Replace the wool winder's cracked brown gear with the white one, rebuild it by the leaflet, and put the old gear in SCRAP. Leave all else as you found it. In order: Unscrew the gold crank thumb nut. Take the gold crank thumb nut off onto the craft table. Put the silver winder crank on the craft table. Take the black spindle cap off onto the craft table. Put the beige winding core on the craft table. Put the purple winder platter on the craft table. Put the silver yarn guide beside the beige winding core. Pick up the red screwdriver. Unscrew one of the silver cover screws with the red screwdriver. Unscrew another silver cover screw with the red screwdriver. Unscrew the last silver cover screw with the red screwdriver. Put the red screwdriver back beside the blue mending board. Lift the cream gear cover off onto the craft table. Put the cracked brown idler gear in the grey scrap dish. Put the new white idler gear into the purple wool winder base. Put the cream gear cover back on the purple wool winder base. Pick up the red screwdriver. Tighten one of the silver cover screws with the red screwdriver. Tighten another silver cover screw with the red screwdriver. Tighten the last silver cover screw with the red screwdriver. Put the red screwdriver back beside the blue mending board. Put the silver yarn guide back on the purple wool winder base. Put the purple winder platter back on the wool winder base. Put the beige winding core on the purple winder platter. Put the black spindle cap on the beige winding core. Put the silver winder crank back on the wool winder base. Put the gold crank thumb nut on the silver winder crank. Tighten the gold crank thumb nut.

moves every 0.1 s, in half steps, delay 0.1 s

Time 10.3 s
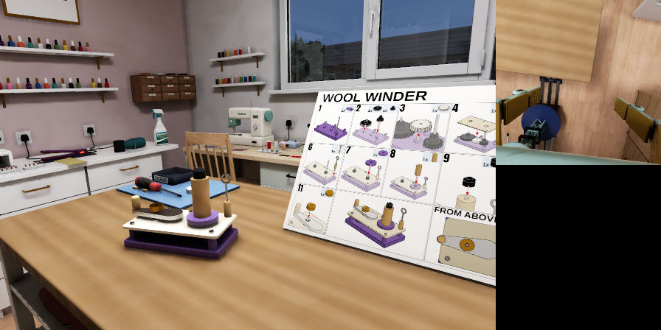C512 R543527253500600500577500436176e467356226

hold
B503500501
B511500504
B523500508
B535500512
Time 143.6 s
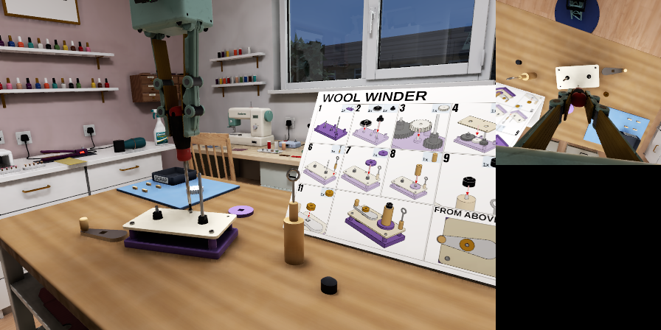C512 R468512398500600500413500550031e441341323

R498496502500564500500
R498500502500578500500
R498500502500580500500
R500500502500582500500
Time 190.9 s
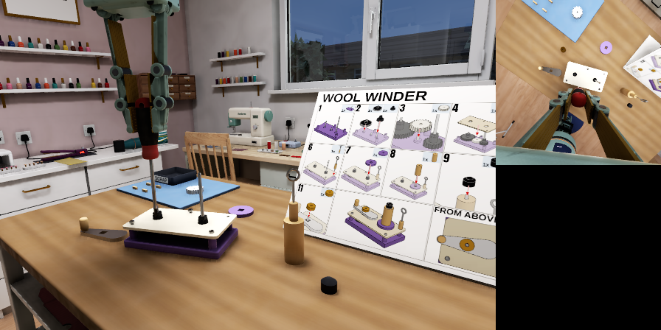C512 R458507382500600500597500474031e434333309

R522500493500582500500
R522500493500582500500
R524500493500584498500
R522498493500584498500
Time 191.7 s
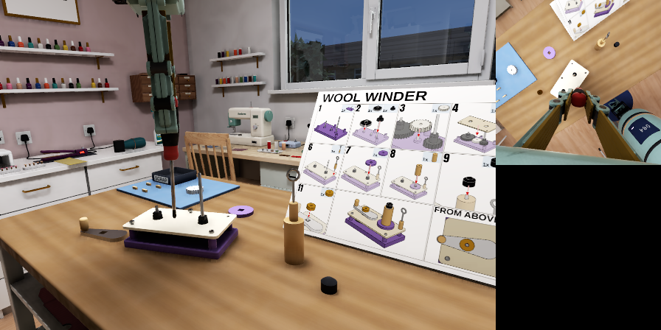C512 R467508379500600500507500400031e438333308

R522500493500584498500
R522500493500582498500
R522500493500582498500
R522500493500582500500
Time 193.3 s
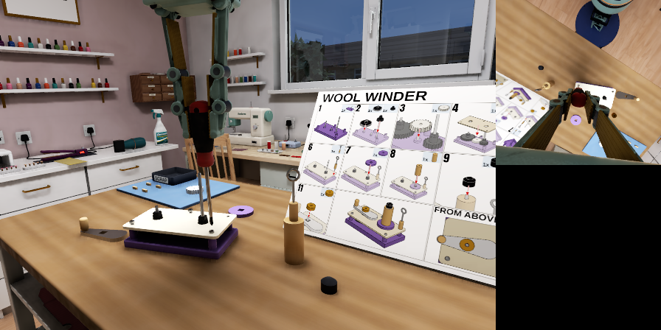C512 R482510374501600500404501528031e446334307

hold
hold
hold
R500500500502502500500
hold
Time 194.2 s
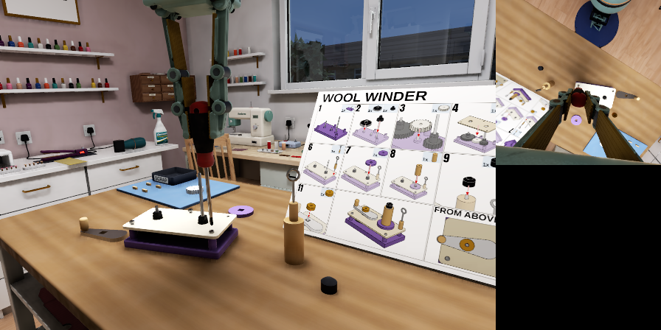C512 R482510374500600500404500529031e446334307

R498512502
R500506500
hold
hold
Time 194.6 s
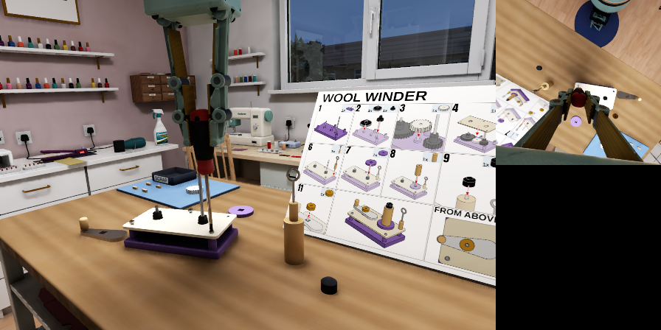C512 R482513374500600500404500529031e447336310

R502504500500466500500
R502504500500432500500
R502504500500418500500
R502504502500418500500
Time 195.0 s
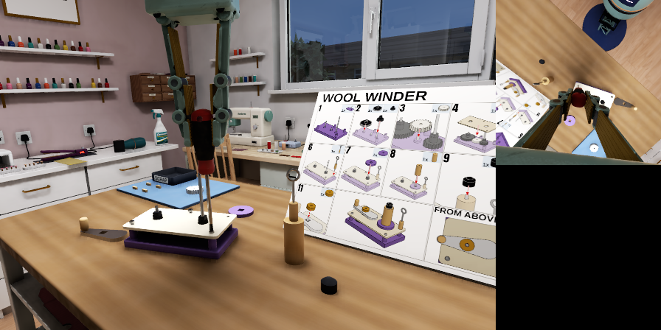C512 R482513374500600500400500505031e447336310

R502504502500418500500
R502504502500418500500
R502504500500418500500
R502504502502418500500
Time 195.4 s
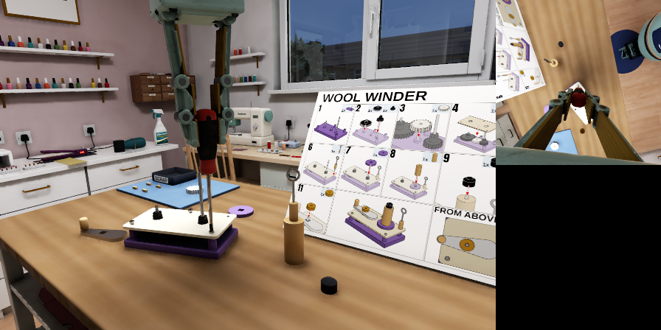C512 R482513374500600500415500448031e448336310

R502504502502416500500
R500504502500416500500
R500504502500416498500
R500504502502416500500
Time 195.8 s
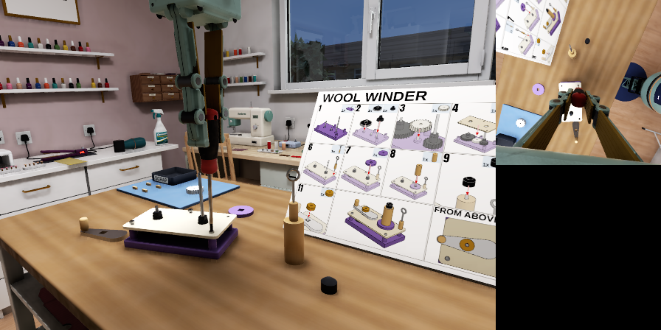C512 R483513375499600500460499408031e448336310

R500504502502414500500
R500504502502414500500
R498504502502414498500
R498504502502416500500
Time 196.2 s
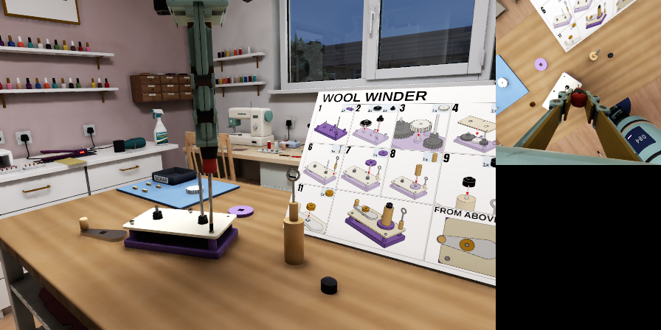C512 R483513375500600499521499402031e448336311

R498504502502416500500
R498504502502414500500
R498504502502414500500
R498504502502414500500
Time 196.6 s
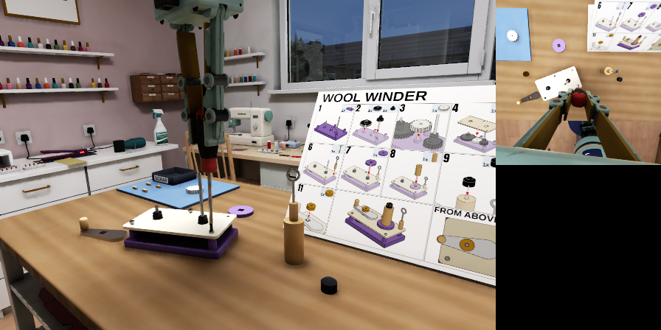C512 R482513376500600499574500433031e448336311

R498504500502414500500
R498502500502414500500
R496502498502416500500
R496504500500416500500
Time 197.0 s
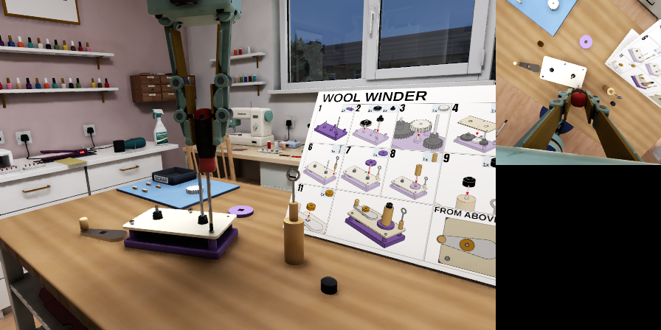C512 R482513376500600500599500490031e447336311

R498504500500416500500
R498504500500414500500
R498504498500414500500
R498504496502416500500
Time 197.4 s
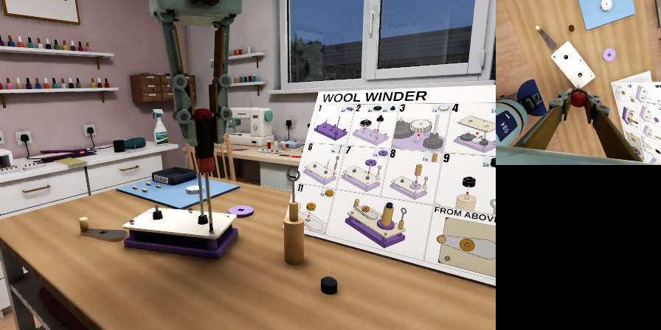C512 R482513376500600499587501550031e447336311

R498504496502416500500
R500504498500414500500
R500504498500416498500
R500504498500418500500
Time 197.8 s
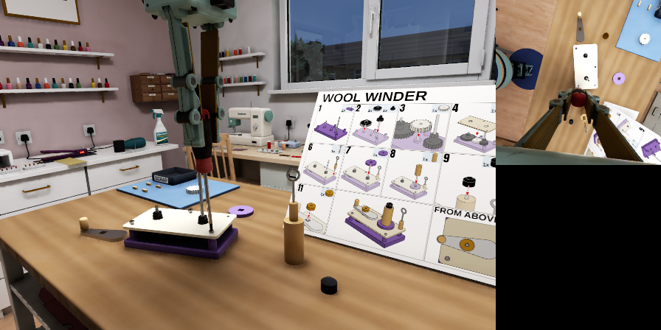C512 R481513375500600500541500591031e447336310

R500504498502418500500
R502504498500418498500
R502502500500418498500
R502502500502418500500
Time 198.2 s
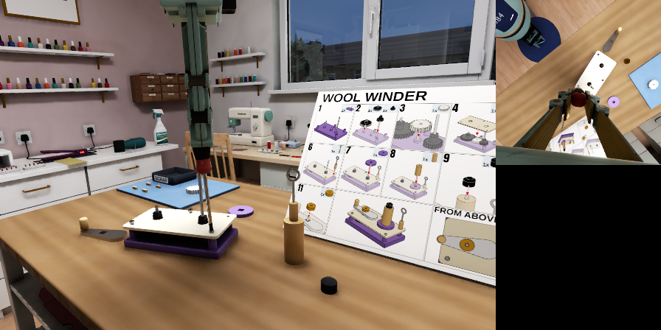C512 R481513375500600500482500598031e447336310

R502504498502418500500
R502504500502418498500
R502504500502438498500
hold
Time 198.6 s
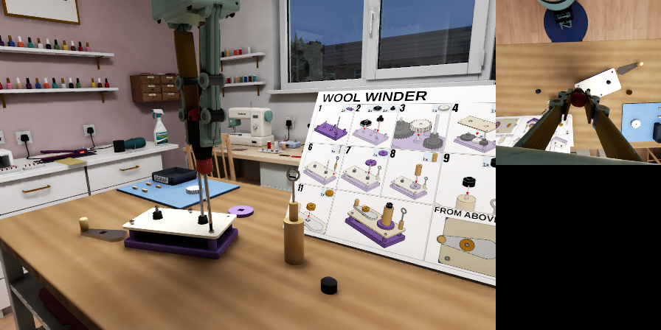C512 R481513374500600499429500571031e447336310

R500504500502494500500
hold
hold
R500502502
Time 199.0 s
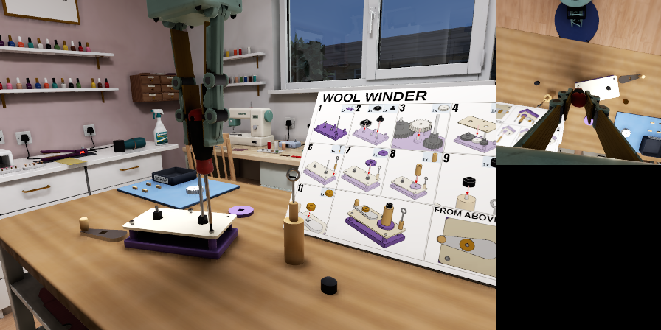C512 R481513374500600500421500561031e447336310

R500500502
R500496502500506500500
R500496502502534500500
R498496502502564500500
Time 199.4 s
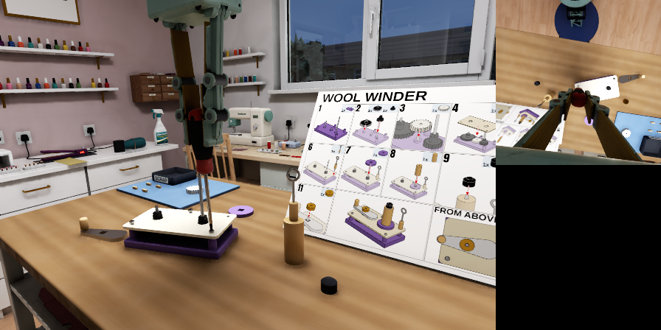C512 R481512374500600499422500563031e447336310

R498498500502580500500
R498498502500582500500
R500500502500582500500
R500500502500580500500
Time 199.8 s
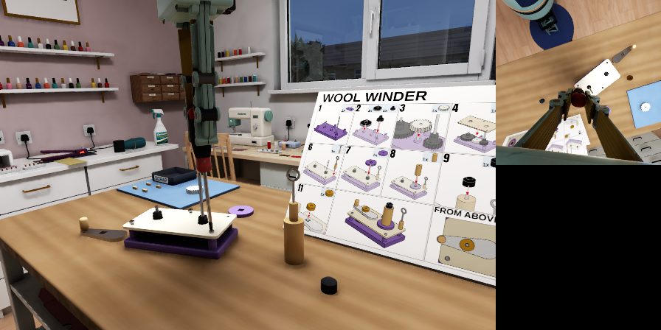C512 R481512375500600500465500594031e446335309

R500500502500580500500
R500500502500582500500
R500500504498582500500
R500500502500582500500
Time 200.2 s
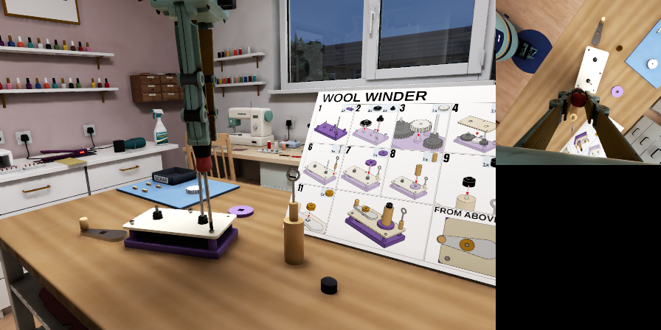C512 R481512375500600500524500597031e447335309

R500500502500582500500
R500500500500582500500
R502498502500582500500
R502500502500582500500
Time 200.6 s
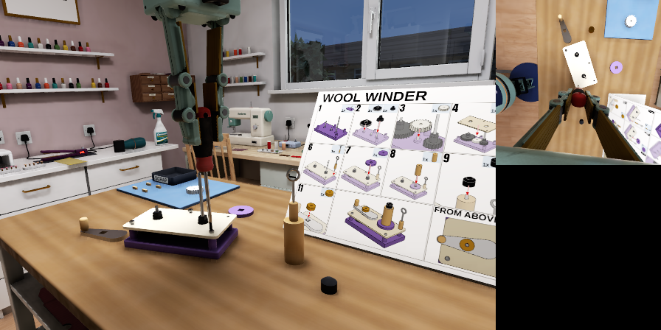C512 R481512375500600500576500566031e447336310

R502500502500582500500
R502500500500582500500
R502498500500582500500
R502500500500582500500
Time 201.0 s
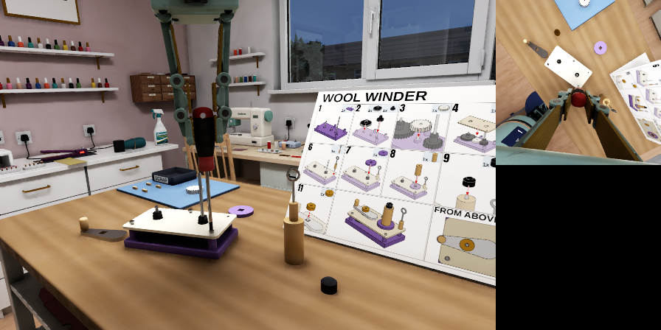C512 R482512376500600500599500510031e447336310

R502500500500582500500
R502500500500582500500
R502498498500582500500
R502500498500582500500
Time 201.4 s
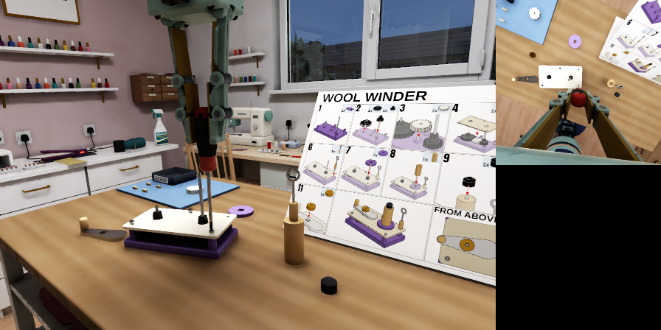C512 R482512376500600500587500451031e447336310

R502500498500582500500
R502500498500582500500
R500500498500582500500
R500500498500582500500
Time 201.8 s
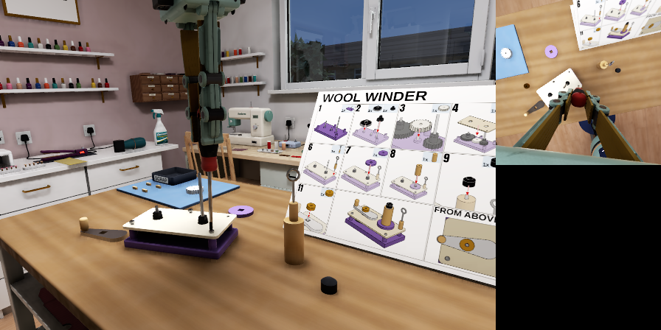C512 R483512375500600500544500410031e447336310

R500500498500582500500
R502498498500582500500
R500498498500582500500
R500500498500582500500
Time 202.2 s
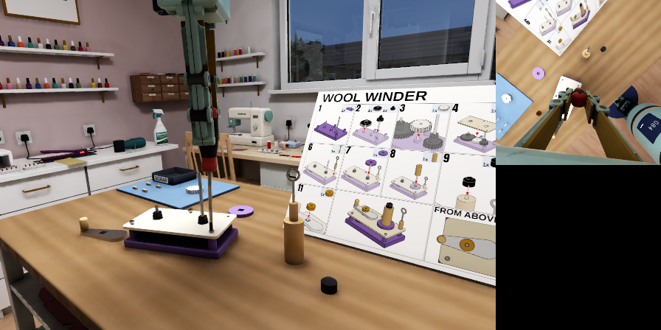C512 R483512375500600500484500401031e447336310

R500502498500572500500
R500504498500542500500
R500506500500504500500
R500506502500460500500
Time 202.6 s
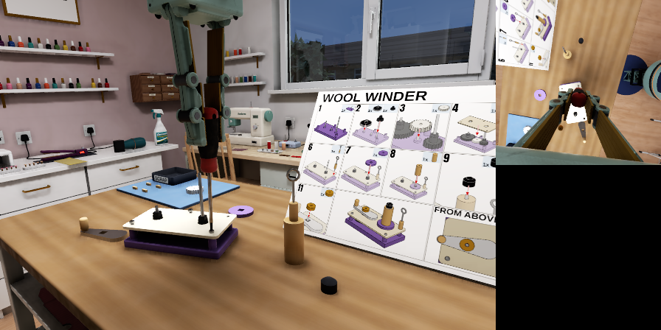C512 R483512374500600500440500420031e447336310

R500504502500430500500
R500504502502418500500
R500504502502416500500
R500504504500416500500
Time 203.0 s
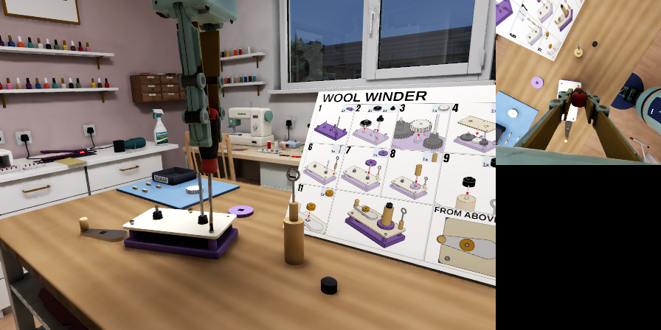C512 R483513375500600500477500403031e448336310

R500504504500416500500
R498504502500416500500
R498504500502416500500
R498504502502416500500
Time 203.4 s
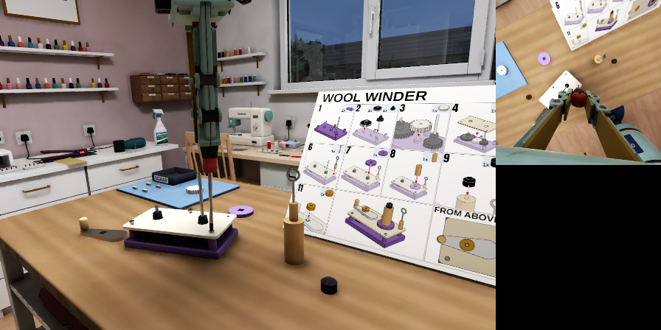C512 R483512375500600499537499407031e448336311

R498504502500416500500
R498504502500416500500
R496504500502416500500
R498504500502416500500
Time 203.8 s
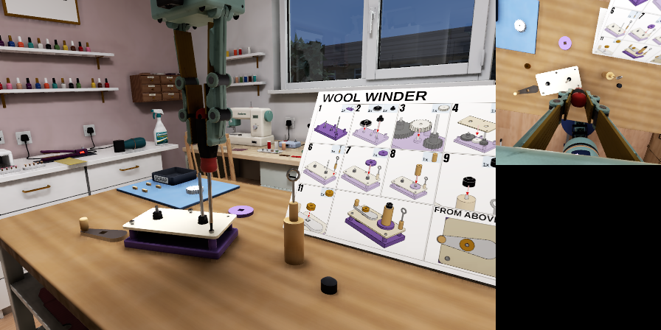C512 R482512376500600499583500445031e447336311

R498504500500414500500
R498504502500414500500
R496504500500416500500
R496504498502416500500
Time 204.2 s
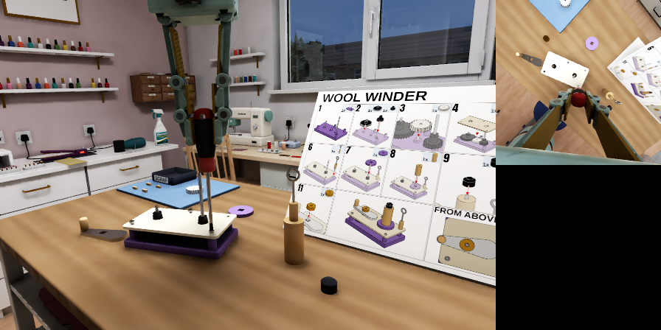C512 R482512376500600500600500504031e447336311

R498504498502416500500
R498504498500416500500
R498504500498416500500
R498504500500416500500
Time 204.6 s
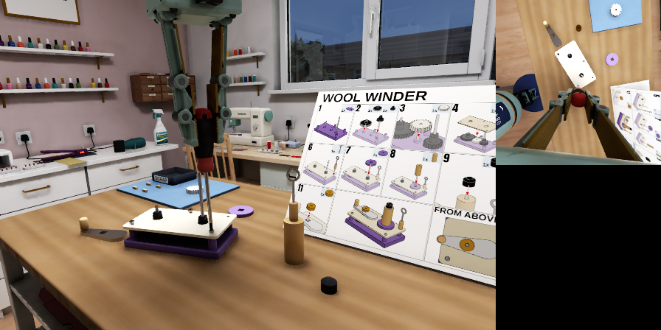C512 R481512375500600500580500560031e447336310

R500504498500416500500
R500502498500416500500
R500504498500416500500
R500504498500416500500
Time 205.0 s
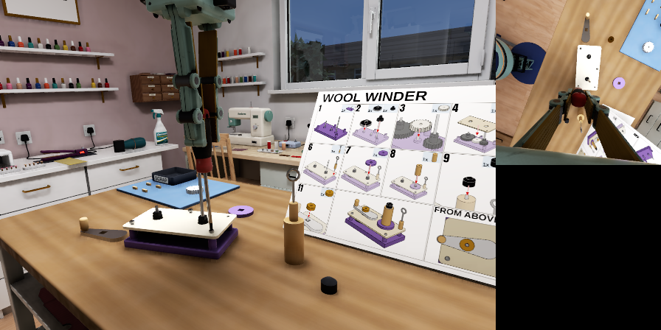C512 R481512375500600500531500595031e447336310

R502504498500416500500
R500502498500416498500
R502502498500416498500
R502502498502414500500
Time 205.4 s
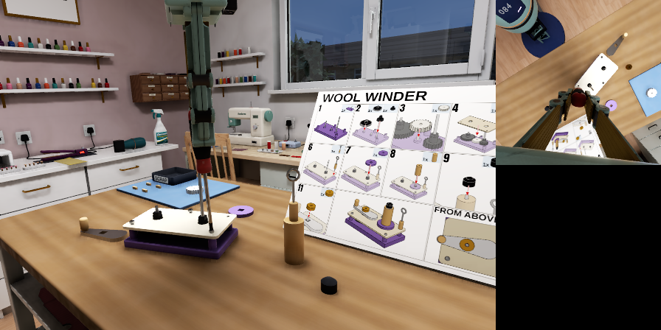C512 R481512375500600500471500596031e447336310

R502502500500416500500
R502502500500432500500
R500502502500464498500
R500502500502488500500
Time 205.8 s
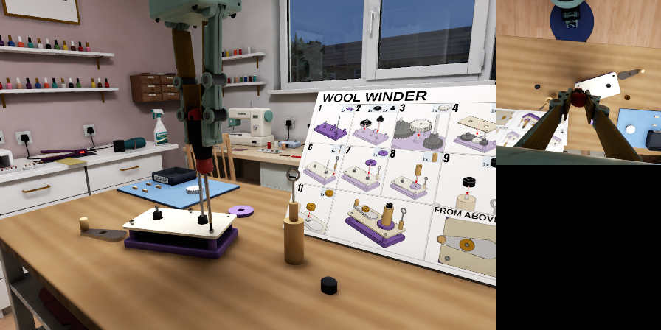C512 R481512374500600499424500565031e447336310

hold
hold
hold
R500500502
R500496502502506500500
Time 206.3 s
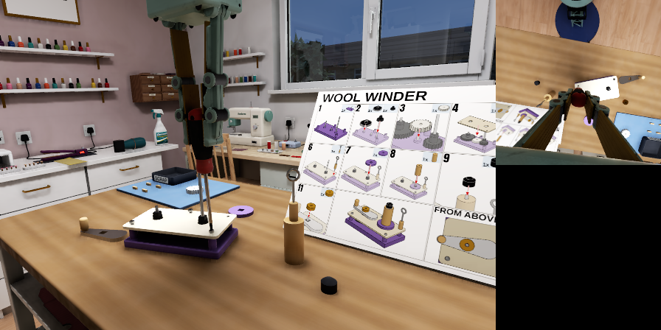C512 R481512374500600499420500561031e447336310

R500496502502534500500
R498496502502564500500
R498498502502580500500
R498500502500582500500
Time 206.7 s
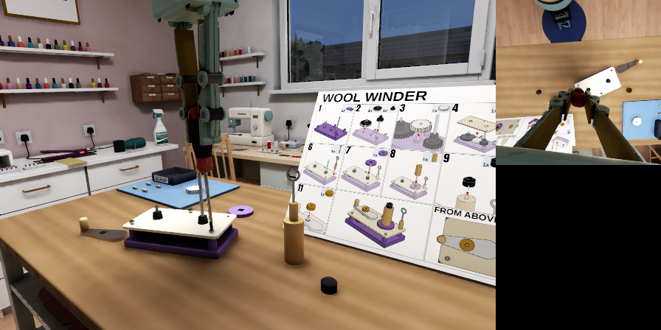C512 R481512374500600500444500583031e447335309

R500500502500582500500
R500500502500582500500
R500500502500582500500
R500500502500582500500
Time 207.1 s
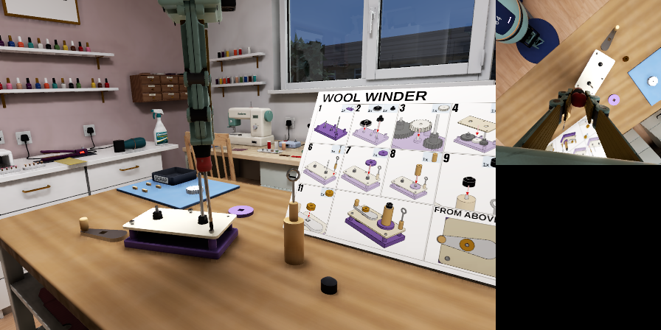C512 R481512375500600500501500600031e447335309

R500500502500582500500
R500498502500582500500
R500500502500582500500
R502500502500582500500
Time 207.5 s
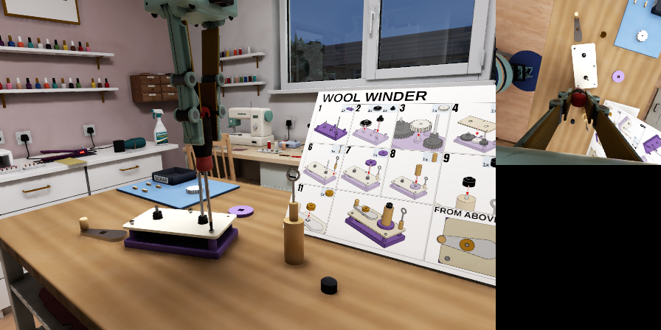C512 R481512375500600500559500581031e447335310

R502500502500582500500
R502498502500582500500
R502500502500582500500
R502500500500582500500
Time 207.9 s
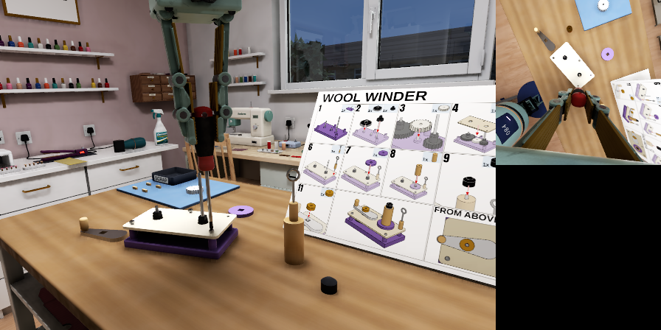C512 R482512376500600500595500533031e447336310

R502500500500582500500
R502498500500582500500
R502500500500582500500
R502500500500582500500
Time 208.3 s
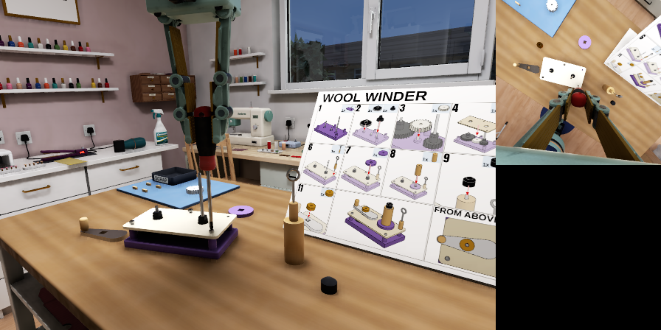C512 R482512376500600500596500473031e447336310

R502500498500582500500
R502500498500582500500
R500500498500582500500
R500500498500582500500
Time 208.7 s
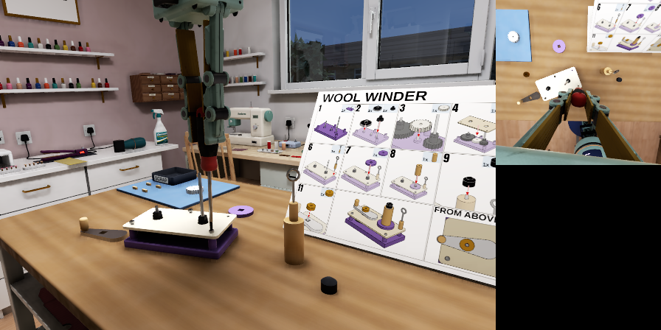C512 R483512375500600500563500422031e447336310

R502498498500582500500
R502498498500582502500
R500500498500582502500
R500500498500582500500
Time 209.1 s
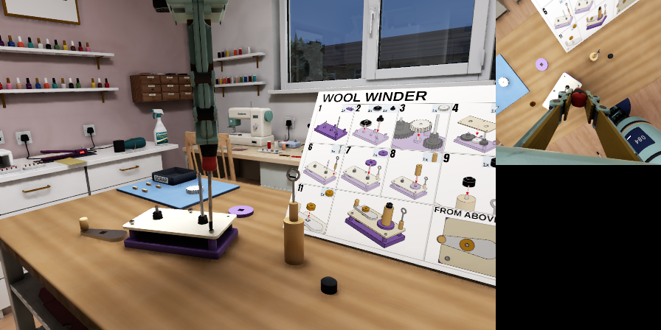C512 R483512375500600500507500400031e447336310

R500500498500582500500
R500500498500582500500
R500502498500572500500
R500504500500542500500
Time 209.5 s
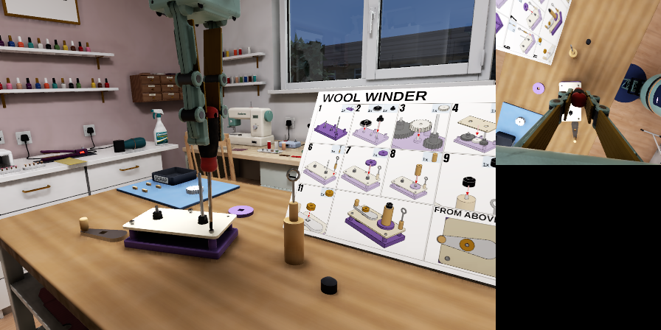C512 R483512375500600500449500414031e447336309

R500506500500504500500
R500506502500460500500
R500504502500430500500
R500504502500418500500
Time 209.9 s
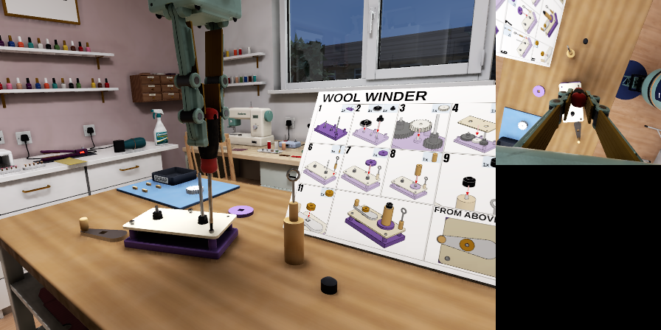C512 R483512375500600500456500410031e448336310

R500504502502416500500
R500504502502416500500
R498504502500416500500
R498504504500416500500
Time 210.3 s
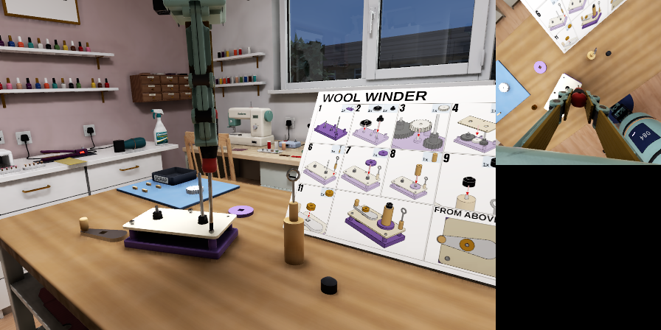C512 R483512375500600500515500401031e448336310

R498504502502416500500
R498504500502414500500
R498504502502416500500
R498504502500416500500
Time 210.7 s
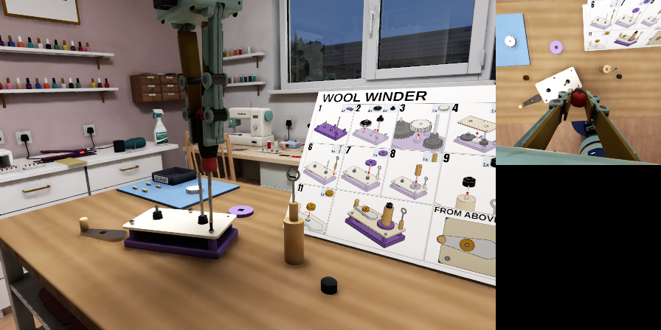C512 R482512375500600500569500428031e447336310

R498504502500416500500
R498504500502416500500
R496504500502416500500
R496504500500414500500
